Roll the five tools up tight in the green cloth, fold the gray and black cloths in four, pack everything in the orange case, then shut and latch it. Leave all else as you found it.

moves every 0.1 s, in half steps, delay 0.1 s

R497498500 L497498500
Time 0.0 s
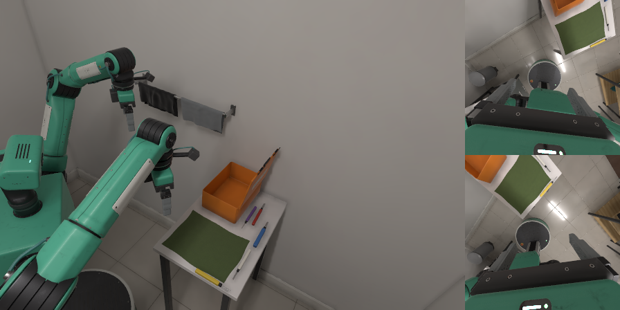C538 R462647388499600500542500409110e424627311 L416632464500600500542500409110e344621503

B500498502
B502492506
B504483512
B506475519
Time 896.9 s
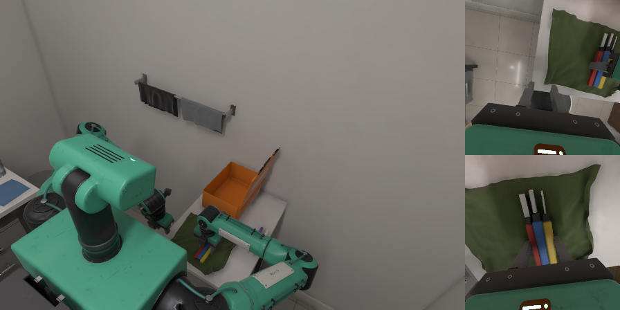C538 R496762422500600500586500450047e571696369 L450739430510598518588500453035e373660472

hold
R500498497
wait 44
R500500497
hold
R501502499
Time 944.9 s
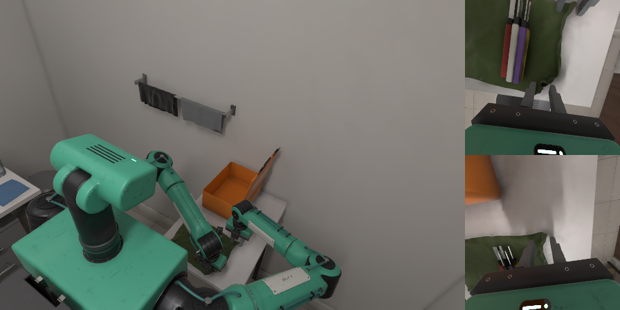C538 R529760432500600500588500453031e582685358 L504755401509598519588501453028e440677457

R499510499 L497512500
hold
hold
hold
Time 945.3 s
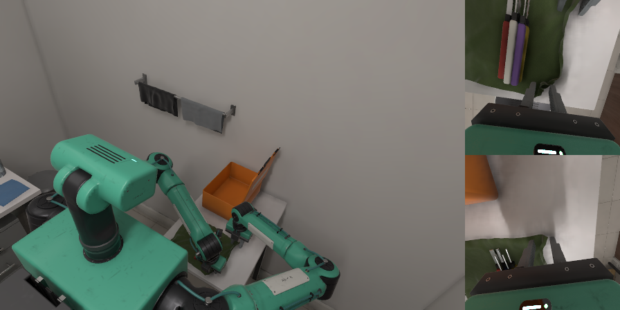C538 R529762432500600500588500453031e582686358 L504758401510598519588501453028e440679457

hold
L499498499
R497498500
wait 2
R497498500
hold
R497498500500500500495 L497498500500500500495
hold
R499498499500500500495 L499498499500500500495
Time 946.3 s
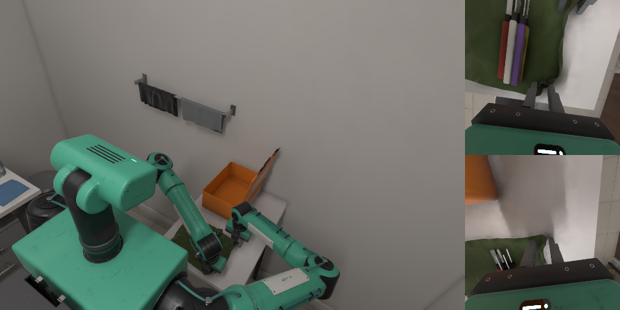C538 R529762432499600500588501453026e582687358 L504758401509598519588501453023e440679457

hold
R497498497500500500497
hold
R497498500
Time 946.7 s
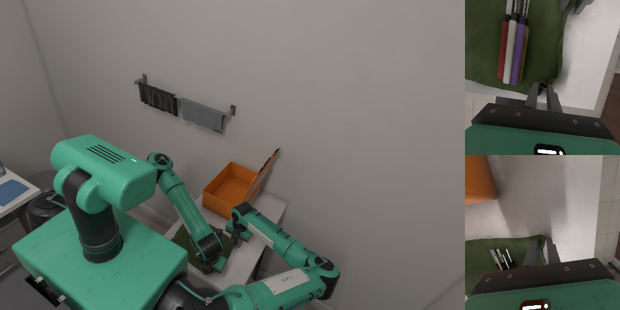C538 R529762432499600500588501453018e582687358 L504758401509598519588501453018e440679456

R497498500500500497495 L497498500500500500495
hold
R499498499500500500496 L497498500501500499496
hold
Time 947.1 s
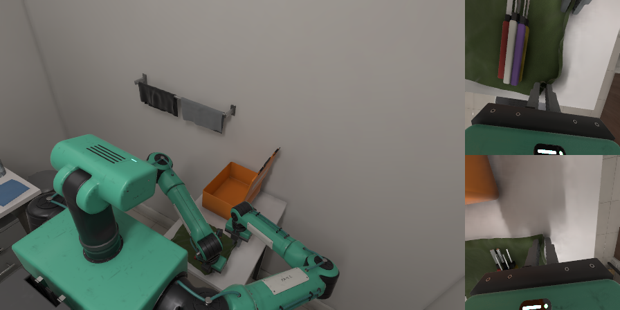C538 R529762432500600500588500453008e582687359 L504758401509598519588501453008e440679456

hold
hold
R497498500500500500497 L499500499499500499497
hold
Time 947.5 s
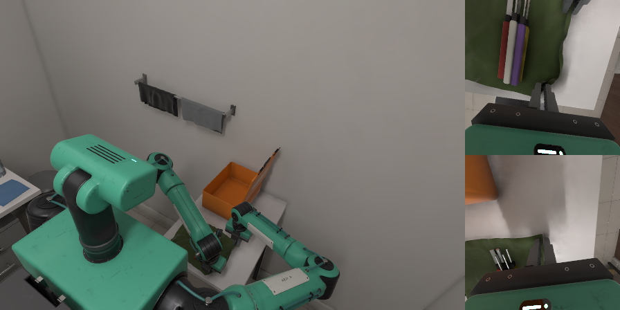C538 R529762432500600500588500453002e582687358 L504758401510598519588500453002e440678456

R497498500500500500497 L496498499500500500497
hold
hold
R499498499500500500505 L499498499500500500505
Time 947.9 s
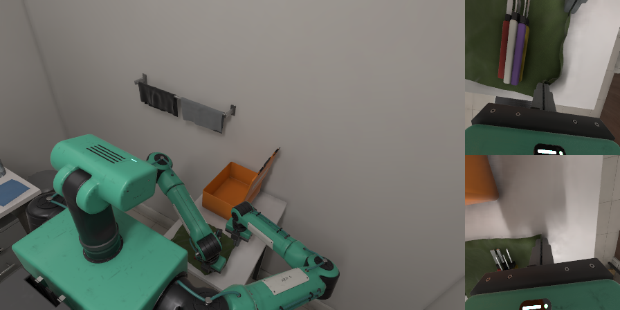C538 R529762432500600500588500453002e582687359 L504758401510598519588500453001e440679457

hold
hold
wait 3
R494484500 L501492493
R493470502 L507484484
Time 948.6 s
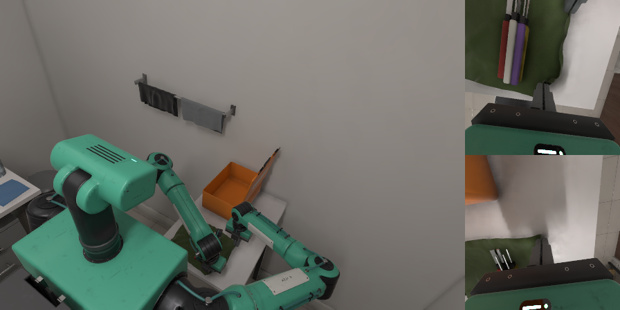C538 R529762432499600500588500453002e582687358 L504758401510598519588500453002e440679457

R493466504500500497500 L509480481
R493468504 L507480484500498500500
R490470507 L498478490
R486472509 L489476495
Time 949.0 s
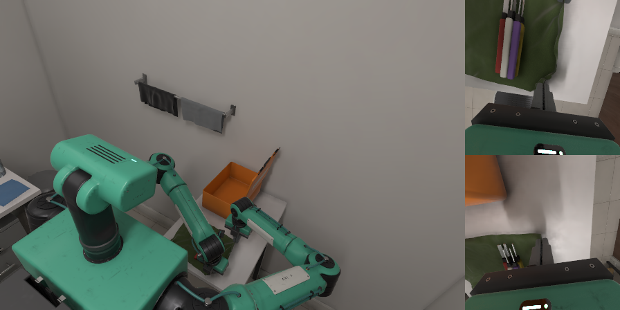C538 R528756433501600500588499453002e582684360 L506754397510598519589500453002e443677455

R485476510 L486474497
R485476510 L483474498
R482478510 L482478502
R479480510e492490517 L479480505
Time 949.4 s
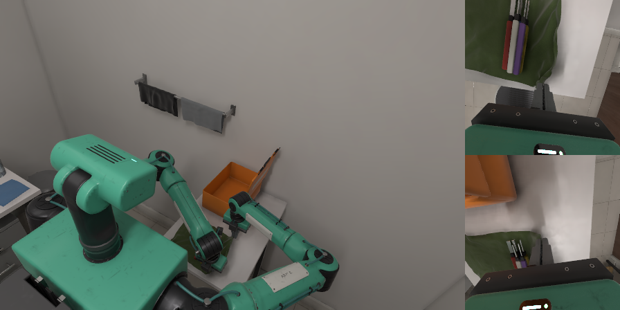C538 R525751435500600500588499453002e581682362 L504749397510598519589500454002e442674456

R478482512e491490519 L479482508
R478484512e488494521 L479482508
R478488512e486496523 L475486509
R476488513 L473490510
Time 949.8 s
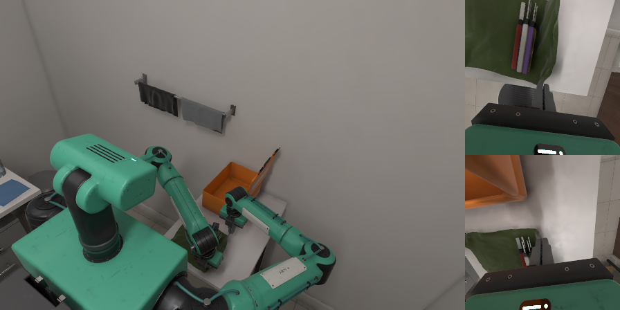C538 R521747438500600500588499453002e579680367 L500745398510598519589500454002e439672458

R473490513 L475492512
R478492512 L476492510
R486494506 L485494507
hold
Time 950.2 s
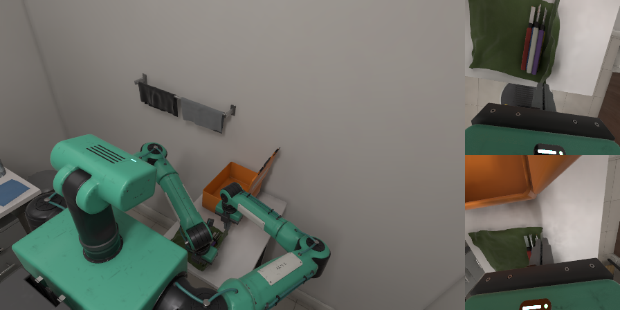C538 R516745441501600500588499453002e576680371 L495743401510598519589500454002e434670461

R499498499
hold
hold
hold
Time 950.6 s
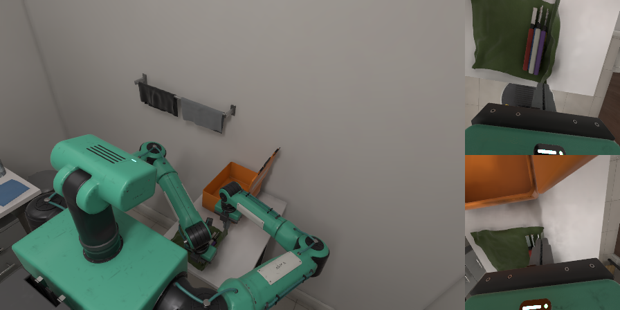C538 R516745441500600500588499453002e575680371 L494743401510598519589500454002e433670462

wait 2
R493496502 L493494499
R490492504 L487490502
R489490509501500501500 L486488503497502500500
R489492509 L484488502
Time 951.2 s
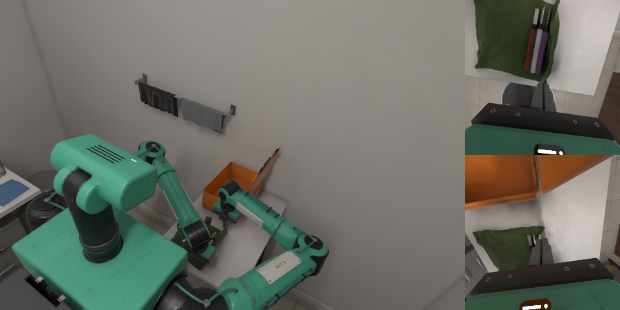C538 R515744442500600500588500453002e575680372 L493742402510598519588500453002e432669462

R485494507 L483490503
R483496509 L480494506
R482498510 L479496508
R482500510 L479498508
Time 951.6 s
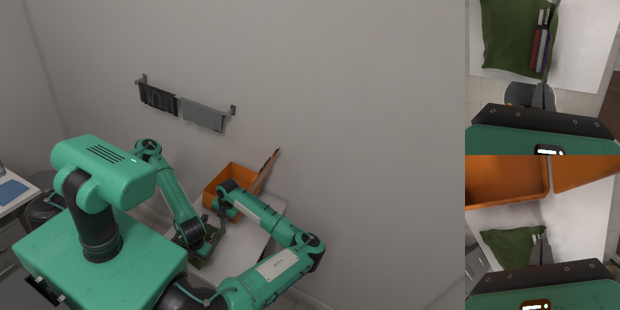C538 R512744444500600500588500453002e573680374 L489741403510598518588500453002e429668464

L486498503
R497498500 L494498500
hold
hold
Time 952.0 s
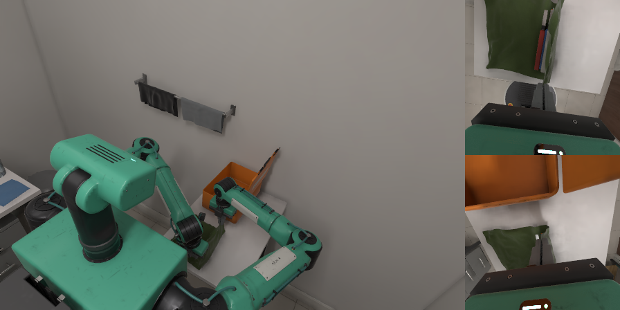C538 R510744445500600500588500453002e571680376 L487740404510598518588500453002e426668465

hold
hold
R486510506 L483508506
R476520513499500499500 L468518513503498500500
R475526515 L465526516
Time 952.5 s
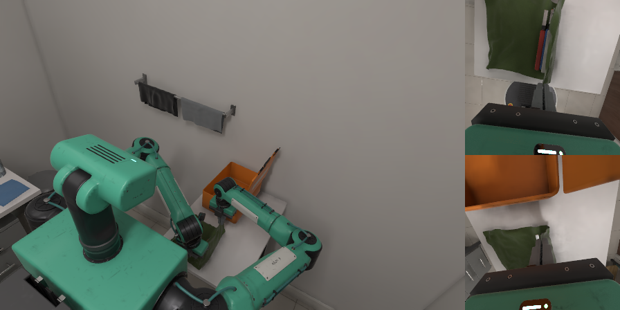C538 R509745446500600500588501453002e570681377 L486741404510598518588500453002e425668466

R481528515 L472530512
R485530510 L479536508
R490530507 L487538505
R494526503 L492534503
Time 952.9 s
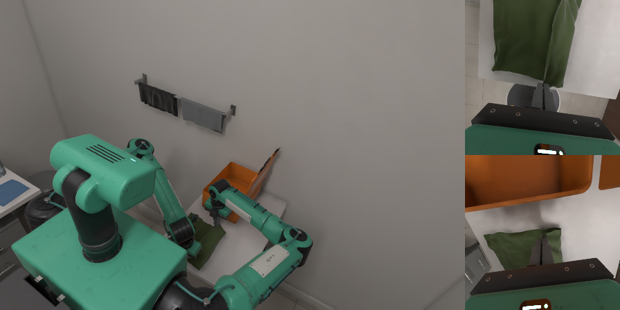C538 R505751449500600499588499453002e566684381 L479748407510598519588500453002e420672467

R499520499e496506502 L497528500
R500514497 L500520497
R501508499 L504512496
R501506496 L504510496
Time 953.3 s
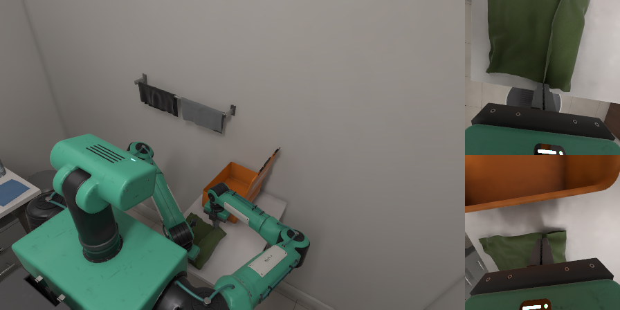C538 R504756450500600500588499453002e565686381 L479755408510598519589500453002e419676467

R501506496 L503510497
hold
hold
hold
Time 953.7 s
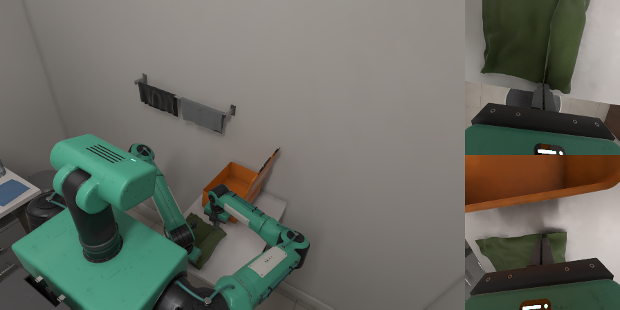C538 R505758449500600500588500453002e565687381 L480757408509598519589500454002e420677466

R499500499 L497502500
R500502500 L496506499
R499504501 L494506500499502499500
R497504500501502501500 L494506500
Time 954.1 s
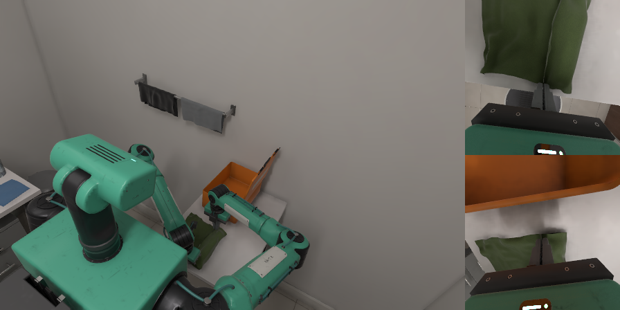C538 R505758450500600500588500453002e565687381 L479758408510598519588500453002e419678466

R497502500
hold
hold
R499498499500500500510 L499498499499500501510
R497498500500498500508 L497498500499500501508
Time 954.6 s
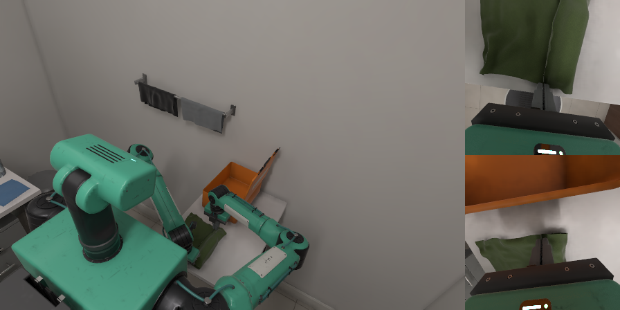C538 R504759450500600500588500452002e564688381 L479759408510598518588500453002e418678467

hold
R497498500501500499504 L497498500501500501505
R496498499 L497496500
R496496499500500500505 L497496500500498500505
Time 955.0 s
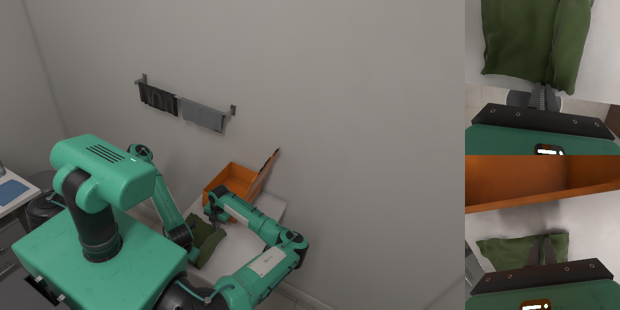C538 R504759450500600500588500453010e564688381 L478759408509598518588500453010e418678467

R494488500 L496488502
R492478503 L492480503
R492476503 L492476503
R487476505499500499507 L490476504500500500507
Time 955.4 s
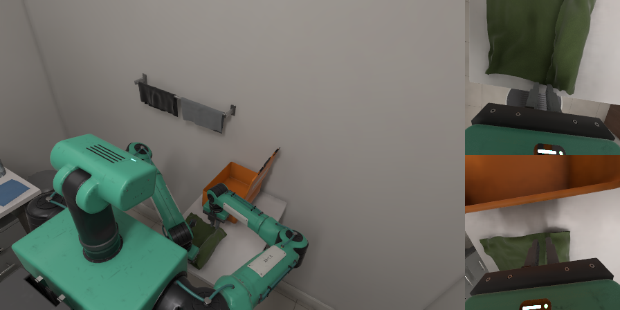C538 R503757451500600500588500453015e564687382 L477756409509598518589500453015e417676468

R471478513 L479476513
R455478524500500500506 L467474523500500500506
R448480528e458490538 L461474526
R447480529 L461476523
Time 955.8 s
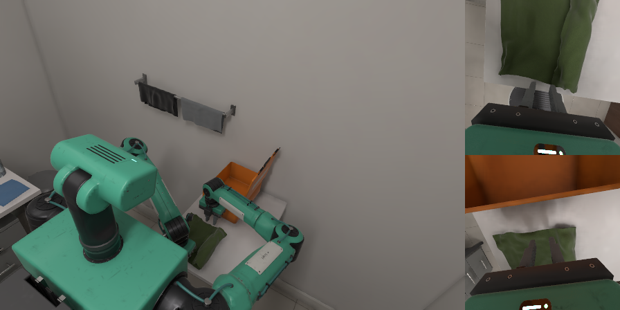C538 R497752454500600500588500453028e559685386 L473751412509598518588500453028e411672470

R454488525 L464484521
R461496521 L467494521
R465500519 L469500520
R465500519501500501503 L469500520501500501503
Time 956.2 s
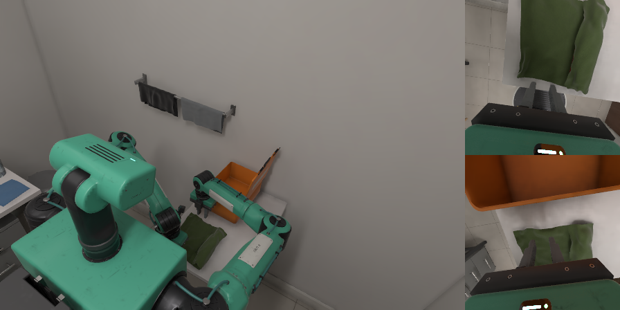C538 R487750460500600499588499453028e550684393 L465748417509598518588500453028e399668472

R462500519 L468498519
R462500519501500499503 L468498519
R464500518 L468498519
R468500516 L471498516
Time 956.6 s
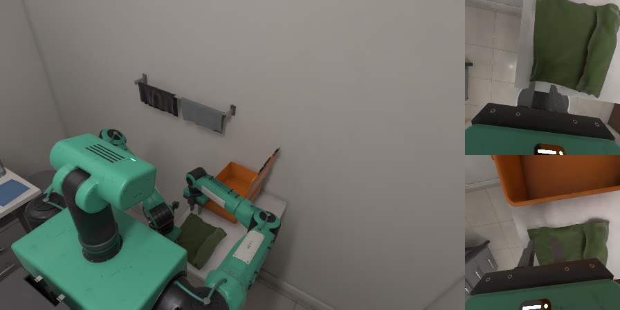C538 R479750465500600500588500453032e542685398 L458748422509598518588501453031e389666473

R482498510e478496512 L483500509
Re492494506
L501498499500500500500
hold
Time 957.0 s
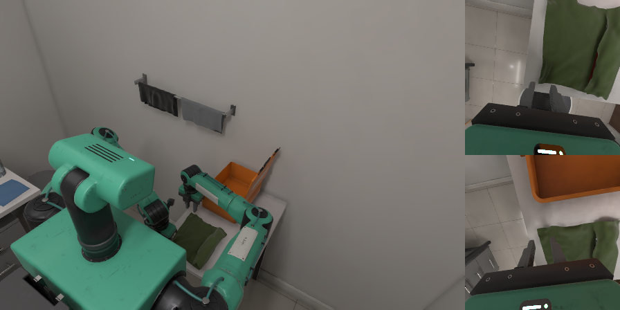C538 R474750468501600500588499453032e537684400 L454748425509598518588501453031e383665473

L500498497
R497498497
hold
L503498497
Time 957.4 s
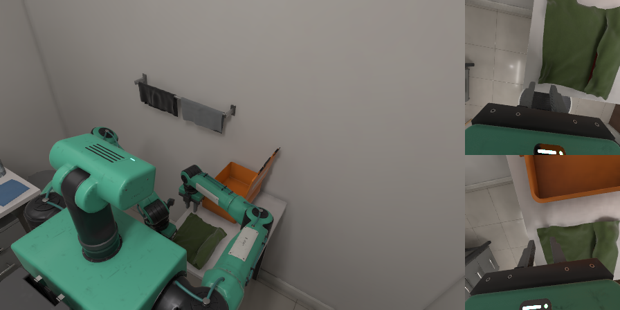C538 R474750468501600500588499453032e537684400 L454748425509598518588500453031e383665473

R503498497
hold
R501498496
hold
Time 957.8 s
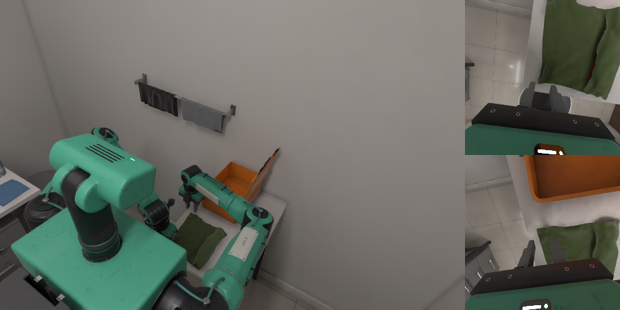C538 R474750468501600500588499453032e537684400 L454748425509598518588500453031e383665473

hold
R503510497 L500510497
R507522496499500501496 L500520500501500499500
R510526496 L499524501
R510524496501500501500 L499524501
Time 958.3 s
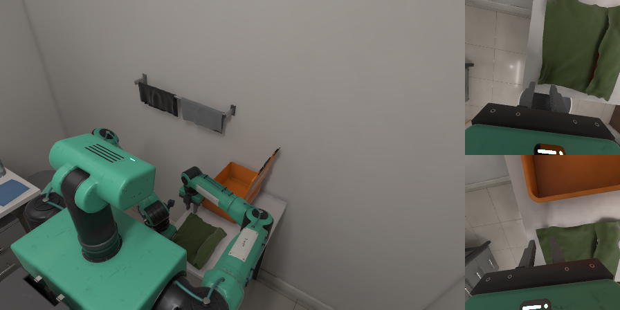C538 R475753467500600500588500453028e537686400 L454750425509598518588500453031e383667473

R507520496 L500522500
R503516497 L501518499
R501514499 L500518497
R500514497 L501518499e506506500
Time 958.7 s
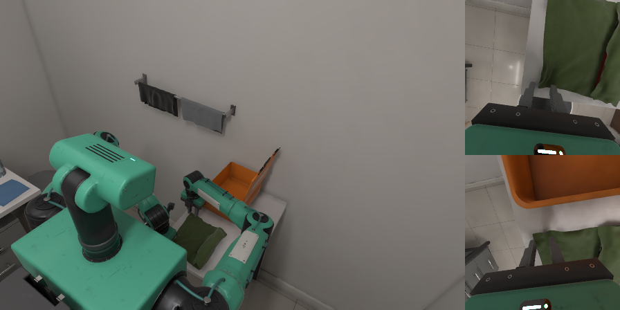C538 R476758467500600500588500453028e538689399 L454755426510598518588500453031e383670472

R500514497 L501518499
R500512497 L500516497
R500506497 L500510497
hold
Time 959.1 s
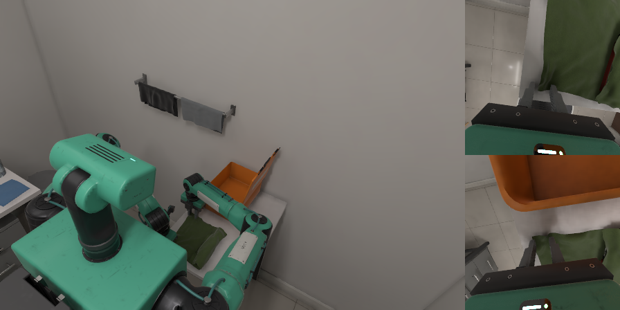C538 R476762467500600500588500453028e537691398 L454760426510598518588500453031e384672472

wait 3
R501498499
hold
R501498499
hold
hold
L500498497500500500495
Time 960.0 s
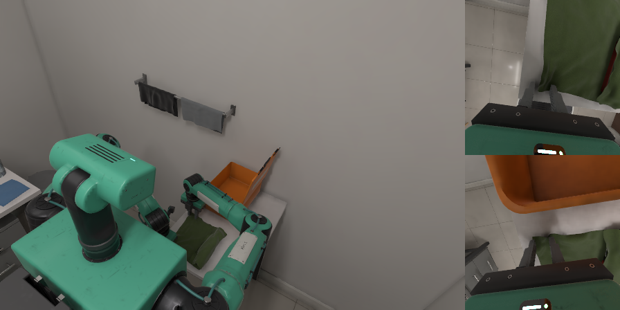C538 R476762467500600500588500453028e537691398 L454760426510598518588500453031e384673472

hold
L501498499500500500495
hold
hold
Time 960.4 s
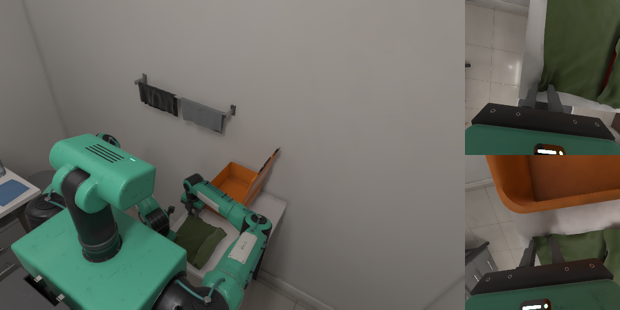C538 R476762467500600500588500453028e537691398 L454760426510598518588500453021e384673472

L500498497501500499495
hold
L500498497500500500495
hold
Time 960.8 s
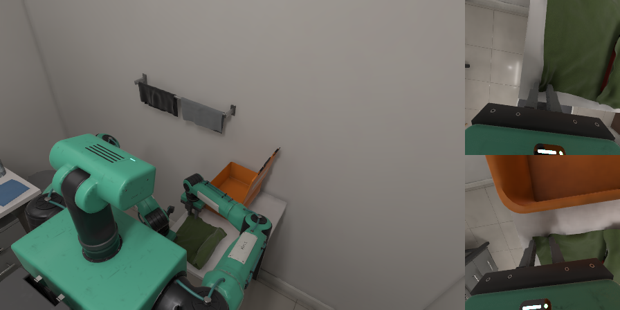C538 R476762467500600500588500453028e537691398 L454760426510598519588499453011e383673472

L500498497501500501497
hold
hold
hold
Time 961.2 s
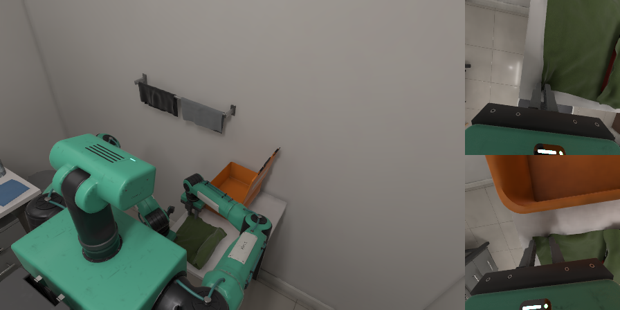C538 R476762467500600500588500453028e537691398 L454760426510598519588500453007e384673472

L501500499500500500497
hold
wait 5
R503500497
R503502497
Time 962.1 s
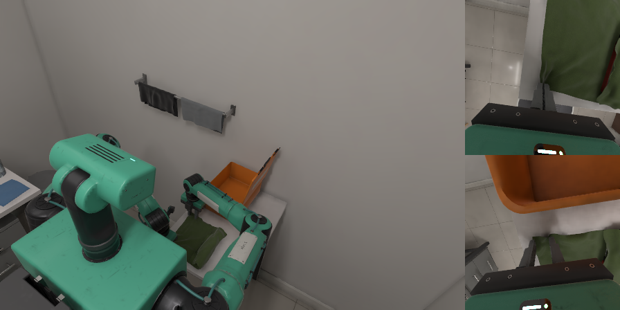C538 R476762467500600500588500453028e537691398 L454760426510598519588500453002e384673472

R500502497
R500502497
R500502497
R501502499
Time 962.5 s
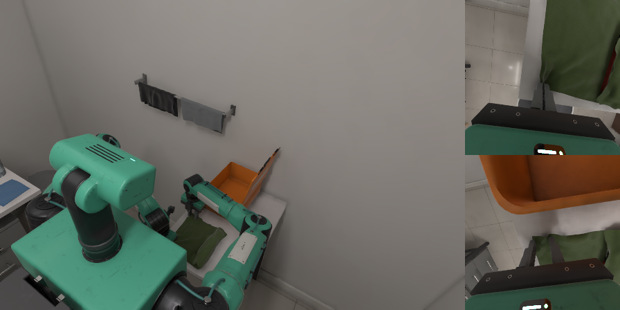C538 R476763467500600500588500453028e537691398 L454760426510598519588500453002e384673472

R501502499
R500504497
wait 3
R501502499
hold
hold
R500502497500500500496
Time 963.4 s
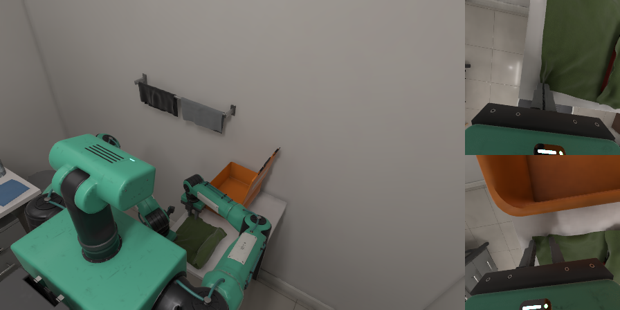C538 R476763467500600500588500453028e537692398 L454760426510598519588500453002e384673472

hold
hold
hold
R500500497500500500496
hold
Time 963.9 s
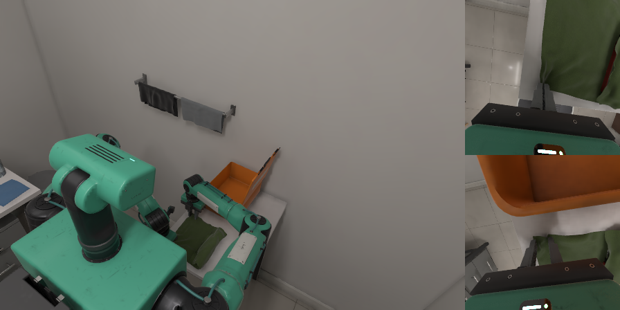C538 R476763467500600500588500453024e537691398 L454760426510598519588500453002e384673472

R500502497
hold
R500502497501498501497
hold
R500502497500500500500
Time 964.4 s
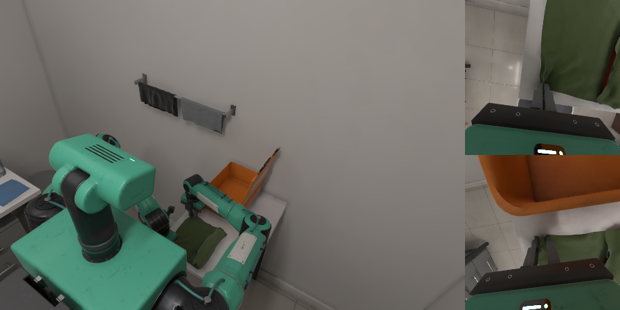C538 R476763467500600500588500453017e537692398 L454760426510598519588500453002e384673472

hold
R500502497500500500496
hold
hold
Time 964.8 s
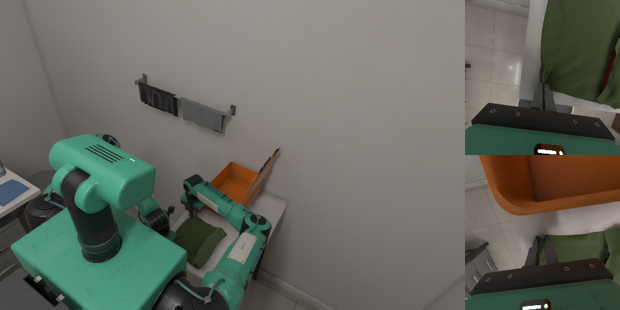C538 R476763467500600500588500453013e537692398 L454760426510598519588500453002e384673472

hold
R500502497500500500496
hold
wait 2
R501502496500500500497
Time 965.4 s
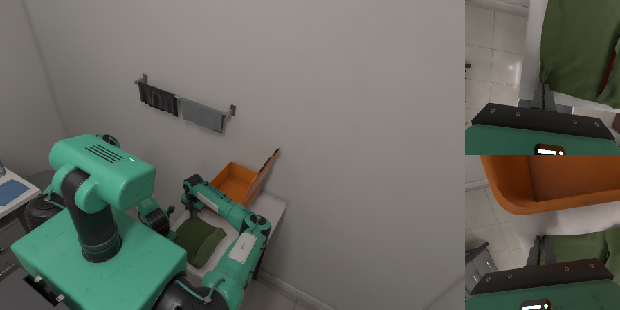C538 R476763467500600500588500453009e537692398 L454760426510598519588500453002e384673472

hold
R501502499500500500497
hold
hold
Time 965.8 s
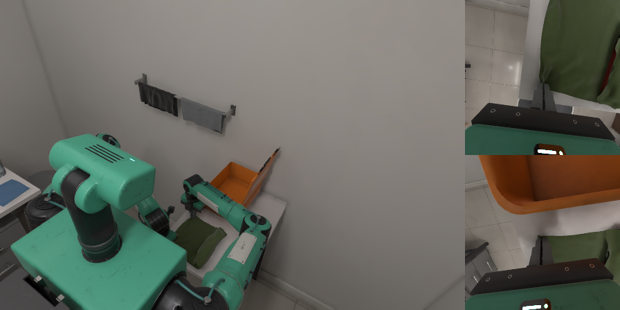C538 R476763467500600500588500453002e537692398 L454760426510598519588500453002e384673472

hold
hold
R500502497500500500505
hold
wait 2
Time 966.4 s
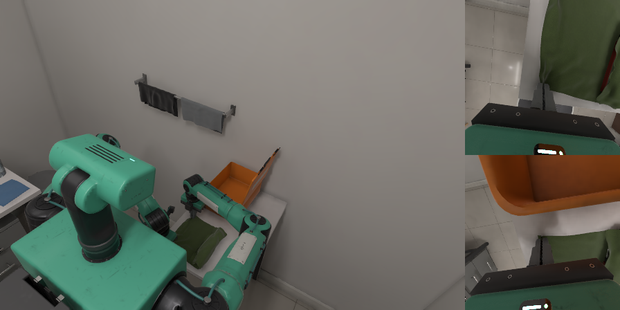C538 R476763467500600500588500453002e537692398 L454760426510598519588500453002e384673472

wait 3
R504486496 L504486496
R507470493 L506472494
R508462491501500501500 L506466494499502499500
R508462491 L505466491
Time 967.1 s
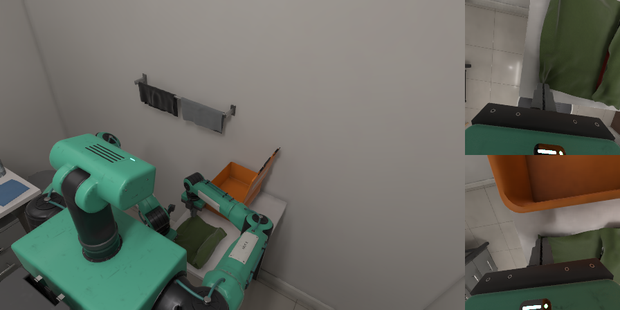C538 R477759467500600500588500453002e538690398 L454756426510598519588500453002e384671472

R510460490 L510462490499500501500
R514456488 L514458488
R518456487 L515458487
R517458485e520476497 L517458485
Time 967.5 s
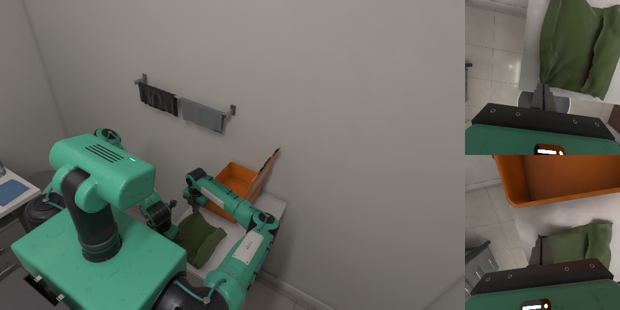C538 R480750465500600500588501453002e543687397 L457748424510598517588500453002e386666473

R518460484 L519460485
R522462483 L524462484
R526464481 L525464480
R528466482 L526466481
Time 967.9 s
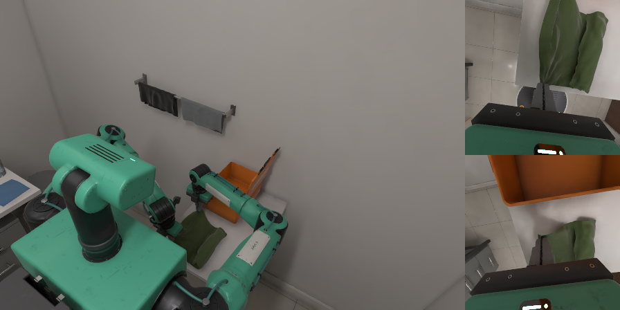C538 R484742462500600501588501453002e548682395 L461739421510598517588499453002e391662473

R531470480 L532468478
R535472475e517496491 L536472477e549480495
R539472474e535484478 L538474475
R539476474 L538476475
